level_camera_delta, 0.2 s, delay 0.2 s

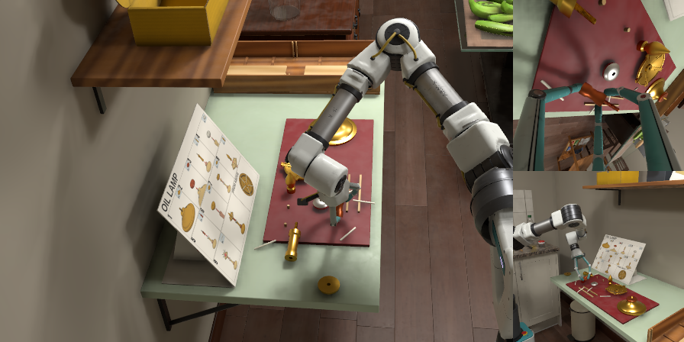R 99 1255 1307, 13 82 55, 18 -57 80, 41, tips 0 -42 201, 17 9 200, -17 10 200. Base. Camera 2134, -6 65 76, 100 10 0

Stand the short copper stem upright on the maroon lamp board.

R499507499537500492485t500507500i486494495m514494495 B500500500
